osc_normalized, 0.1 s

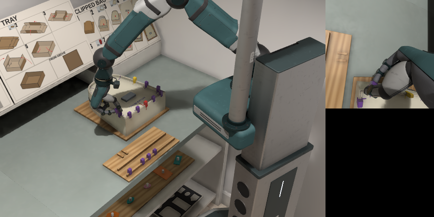R 381 376 936, -16 -51 -85, 31 79 -53, 8, tips 20 16 125, 20 38 112, 5 40 64. Base. Camera -830 993 1979, 65 -46 -60, -57 -82 1

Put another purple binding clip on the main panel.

[0.119, -0.010, -0.021, -0.020, -0.002, 0.196, 1.00, 0.000, 0.000, 0.000, 0.000, 0.000, 0.000, 0.000, 0.000, 0.000, 0.000, 0.000, 0.000]
